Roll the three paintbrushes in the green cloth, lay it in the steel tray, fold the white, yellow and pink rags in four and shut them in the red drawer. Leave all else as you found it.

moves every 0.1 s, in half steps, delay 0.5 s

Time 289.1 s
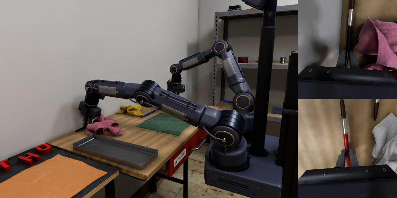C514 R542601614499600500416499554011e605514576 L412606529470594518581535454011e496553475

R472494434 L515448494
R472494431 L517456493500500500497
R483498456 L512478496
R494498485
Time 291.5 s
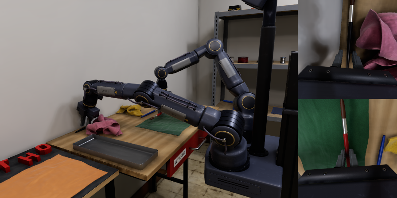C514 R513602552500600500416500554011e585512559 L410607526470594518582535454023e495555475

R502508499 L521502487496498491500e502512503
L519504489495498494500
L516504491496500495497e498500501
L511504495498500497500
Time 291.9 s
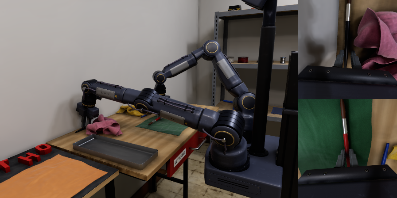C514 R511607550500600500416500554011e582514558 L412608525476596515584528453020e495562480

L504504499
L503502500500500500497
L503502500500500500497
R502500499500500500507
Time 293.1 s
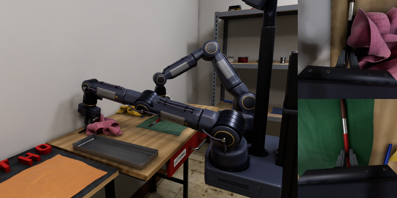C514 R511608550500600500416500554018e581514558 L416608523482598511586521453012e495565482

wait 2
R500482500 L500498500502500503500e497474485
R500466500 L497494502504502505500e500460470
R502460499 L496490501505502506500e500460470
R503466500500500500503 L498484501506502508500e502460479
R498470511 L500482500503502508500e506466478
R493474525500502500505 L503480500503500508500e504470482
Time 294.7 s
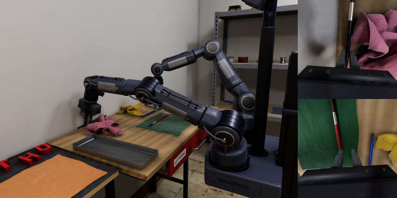C514 R508595561500600500416500555023e584514560 L415601524474595516583531453012e497549472

R486506535 L514480495500502500500
R485510531 L521484495498502497500
R484514529 L533488491496502495500
R486516525 L542488487496502495500
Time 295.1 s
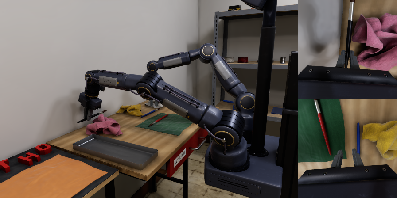C514 R503593574500600500417500556028e580518564 L416594524471594518582535454012e498544470

R493510515 L553490484496502495500
R501502504 L560490484496502495500
L564492483496500495500
L564494483495502494500
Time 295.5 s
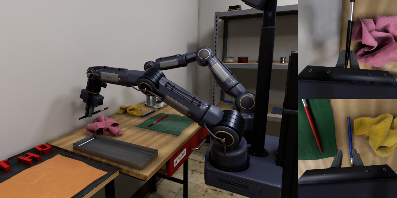C514 R499595582500600500417500556028e576522567 L419590523471594517582534453012e500540468

L564496486495502494500
L562498487498502494500
L563500491496502495500
L562502494
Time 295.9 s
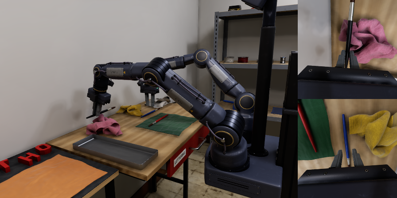C514 R498597584500600500417500556028e574525568 L430588519475595515582530451012e505530462

L566504499498500497500
L567506501499500496500
L570508504
L572510507498502497500
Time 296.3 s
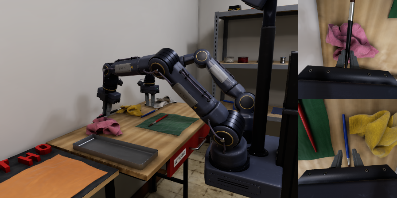C514 R498597584500600500417500556028e574525568 L443588516479597513582525449012e512521456

L573512509
L575514512498502497500
L579514514
L582518517498500497500
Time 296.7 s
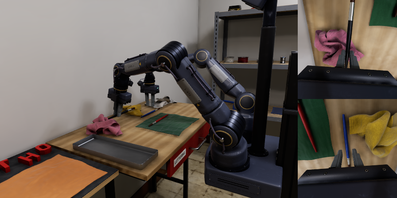C514 R498597584500600500417500556028e574525568 L457589516481597512583523449012e518515452

L583520519498500497500
L580520518
L550510511499502498500
hold
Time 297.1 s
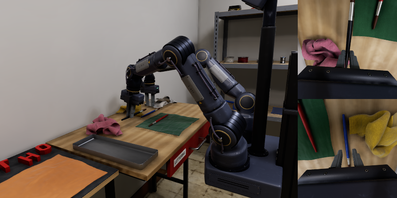C514 R498597584500600500417500556028e574525568 L473592519483598510582520447012e524511450

L502500499
hold
R502502499 L506500501
R503516498 L531504519500498497500
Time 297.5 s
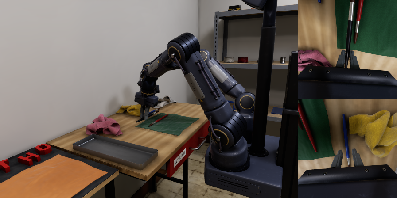C514 R498597584500600500417500556028e574525568 L490597523484598509583518447012e529508451

R504530499 L559512536499498496500
R503532500500498500500 L567516541498498497500
R502528499 L558514535498498497500
R503524498 L544514527498498494500
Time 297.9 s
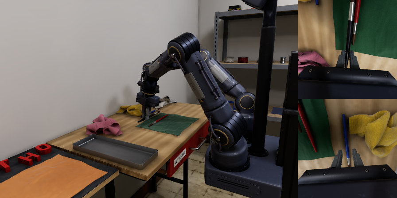C514 R498597584500600500417500556028e574525568 L491597523485598509583518446012e529508451

R503520498 L531516519
R502516499 L520518510500500497500
R502514499 L512520503
R502510499 L507520502
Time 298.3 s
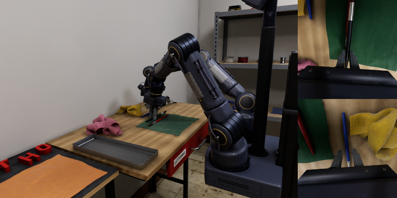C514 R498603584500600500417500555028e573526569 L502600530487599508584515447012e530509456

R502506499501500502497 L506518501
L503514500
L503510500
R500498500
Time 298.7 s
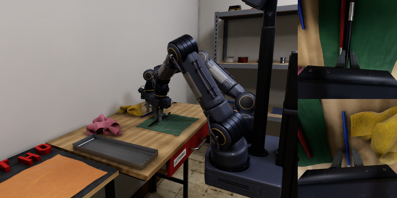C514 R498607584500600500417500555028e572527569 L508604534490599507584512448012e529510461

L502500499
hold
R502498499500500500497
hold
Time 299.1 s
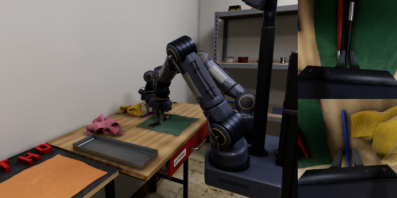C514 R498609584500600500417500555028e572527570 L508607534490599507584512448012e529510463

R502498499500500500497
hold
R502498499500500500497
hold
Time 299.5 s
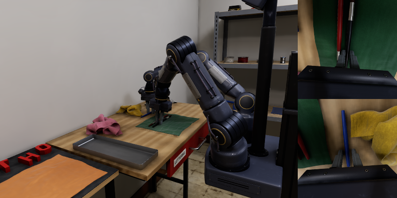C514 R498609584500600500417500555022e572527570 L509608534490599507584512448012e528511463

R502500499500500500497 L502498499500500500494
L502498499500500500494
R502498499500500500497 L502500499500500500494
hold
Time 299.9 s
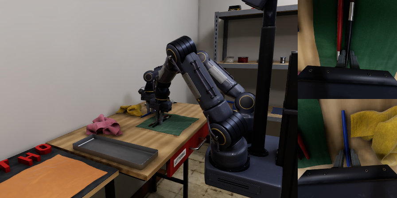C514 R498609584500600500417500555016e572527570 L509608534490599507584512448012e529511463

R502498499500500500497
hold
L502498499500500500510
L502498499500500500506
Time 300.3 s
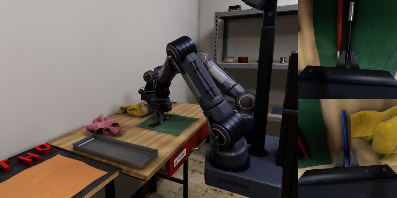C514 R498609584500600500417500555012e572527570 L509608534490599507584512448011e528511463

hold
hold
hold
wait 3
R502488499 L502482496
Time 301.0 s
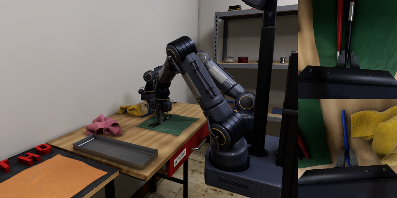C514 R498609584500600500417500555011e572527570 L509608534490599507584512448019e528511463

R502478499 L502466496
R502474496 L502462496
R503478498 L501470494500500500503
R503480498 L489474488498500497500
R502482496 L476478480495500494506
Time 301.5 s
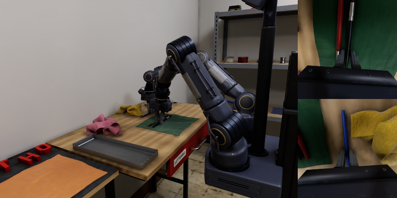C514 R498609584500600500417500555011e572527570 L509608534490599507584512448017e528511463

R506484488 L459480468495500494500
R514484478 L445480458495500494510
R519484461500498500500 L438482456495500494500
R523486451 L437486457497502492503
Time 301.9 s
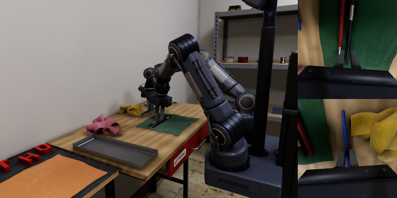C514 R499603584500600500417500555011e574526569 L508600533491599506585511448017e530509459

R526488441500498500500 L444490467498502494500
R527490436 L452494478496500495500
R527492438500498500500 L463498490
R522494445 L473500497499500498504
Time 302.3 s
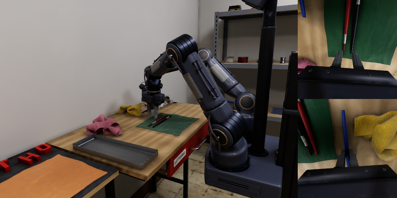C514 R500601581500600500417500555011e575524568 L498596526495600503585506448027e528509456

R517496445 L477502502
R514500448 L478506504
R511504447 L481510504
R511506447 L486510505
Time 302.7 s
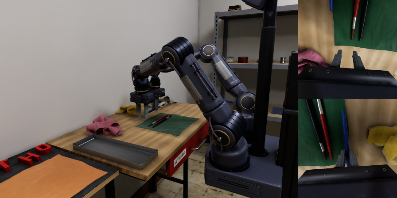C514 R506599568500600500416500554011e580518564 L486594520500600501585500447030e524512454

R509508451 L492506503
R507510455 L498502501500500503503
R505512466
R504510478 L503498500500500500500
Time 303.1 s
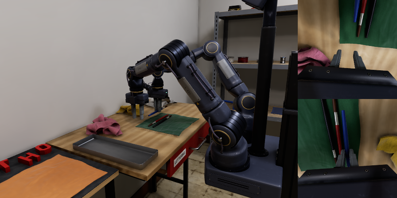C514 R509598556500600500416500554011e583514560 L481596520501600500585499447034e521514456

R503512488
R502516493 L502498499500500500503
R502516499
R503512500
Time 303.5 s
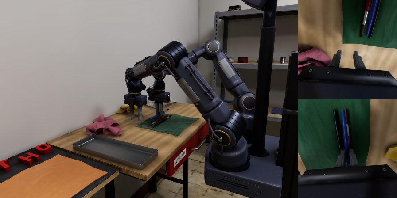C514 R510601546500600500415500553011e583513557 L479597521500600500585500447034e519515457

R503506500
R502502499
hold
R502498499500500500503
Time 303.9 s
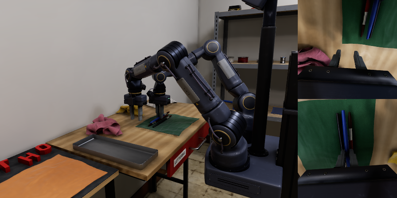C514 R511604544500600500415500553011e582513556 L479597521500600500585500447037e519515457

hold
R503498500500500500509
hold
hold
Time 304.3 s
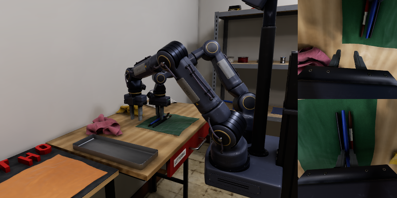C514 R511606544500600500416500554011e581514556 L479597521500600500585500447037e519515457

hold
R500484503 L505500506500500500497
R498472507 L508500514
R497472510500500500503 L510500517
R498478514 L509502516500498500500
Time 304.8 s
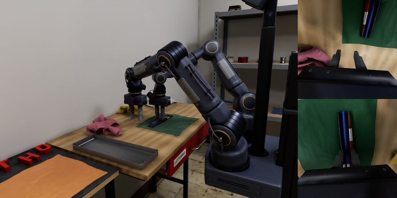C514 R511605544500600500416500554020e581514556 L479597521500600500585500447037e519515457

R500488524500498500500 L509504513
R503496535 L509504513500498500497
R505500548 L509504513
R508502559 L507506512501500502497
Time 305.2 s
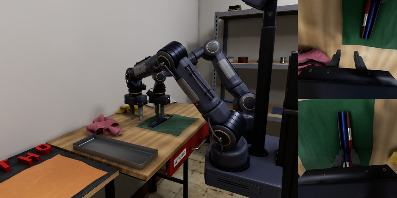C514 R510603544500600500416500554020e582513556 L480597522500600500585500447037e519515458

R511504566 L505508511
R512504568 L506508508500500500500
R513504565501498502500 L508508507
R511504559501498502503 L508512507
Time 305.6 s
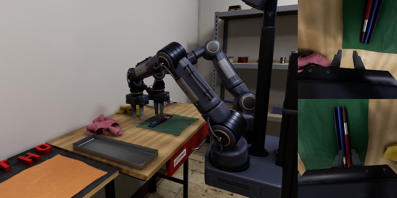C514 R510600550500600500415500553023e583513558 L482598525501600500585500448031e519516461

R509504546 L508516507
R505506534 L506518508500498500497
R505510521 L504516505
R504514512 L502516503
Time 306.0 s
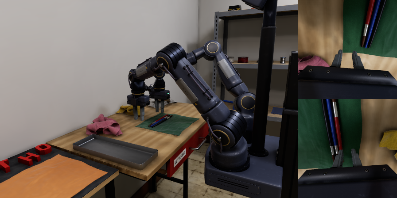C514 R512601563500600500415500553023e585514563 L483600528500600500585500448028e519517462

R502516506 L503514500
R500518503 L502514499
R500518500 L502512499
R502516499 L502510499
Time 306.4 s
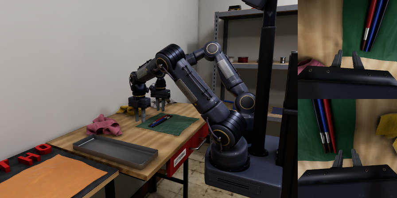C514 R513602574500600500415500552026e587515567 L484603530500600500586500448028e518518464

R503512500 L502508499
R502510499 L502508499
hold
hold
